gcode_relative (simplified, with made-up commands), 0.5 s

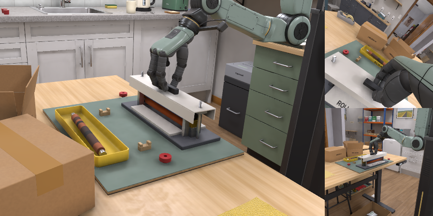R 508 139 126, 1 3 -100, 92 38 2, 16, tips 19 39 148, 30 74 150, 8 75 149, -14 52 67. Base. Camera 714 1079 421, -19 -91 -36, -98 18 5

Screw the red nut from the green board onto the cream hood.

G91 G1 X5.3 Y28.0 Z32.2 A0.0 B0.0 C3.3 S38.0
M100 (thumb) 0.9 -9.7 -0.1
M100 (index) 0.1 8.9 0.0
M100 (middle) 0.0 8.2 0.0
M100 (ring) -0.2 -2.9 10.2
